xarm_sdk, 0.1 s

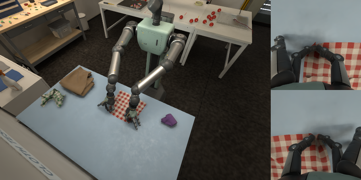R 788 -66 818, 37 1 -93, -3 -100 -2, 7, tips 0 -12 145, 23 103 129, 0 13 147, -23 103 129. L 790 138 815, 36 -4 -93, -7 -100 1, 0, tips 0 9 141, 23 -89 140, 0 -4 142, -23 -92 138. Base. Camera 1146 393 1824, -53 -29 -80, -48 88 0
right.set_servo_cartesian([788.4, -65.6, 818.5, -178.7, -21.6, -2.5])
right.set_gripper_position(49)
right.move_thumb(0.0, -12.0, 144.9)
right.move_index(23.0, 102.5, 129.1)
right.move_middle(0.0, 12.9, 146.7)
right.move_ring(-23.0, 102.7, 128.9)
left.set_servo_cartesian([789.9, 138.3, 815.5, 179.2, -21.0, -3.6])
left.set_gripper_position(0)
left.move_thumb(0.0, 9.0, 141.3)
left.move_index(23.0, -89.4, 139.7)
left.move_middle(0.0, -3.7, 141.7)
left.move_ring(-23.0, -91.9, 137.7)
base.move(0.0, 0.0, 0.0)

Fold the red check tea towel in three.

right.set_servo_cartesian([788.3, -62.8, 814.1, -178.7, -21.4, -2.4])
right.set_gripper_position(0)
right.move_thumb(0.0, -7.0, 144.9)
right.move_index(23.0, 102.4, 129.2)
right.move_middle(0.0, 8.1, 146.5)
right.move_ring(-23.0, 102.8, 128.8)
left.set_servo_cartesian([789.9, 133.6, 811.3, 178.9, -20.9, -3.5])
left.move_thumb(0.0, 3.0, 140.3)
left.move_index(23.0, -87.2, 141.2)
left.move_middle(0.0, 3.9, 138.8)
left.move_ring(-23.0, -84.9, 141.7)
base.move(0.1, -0.1, 0.0)
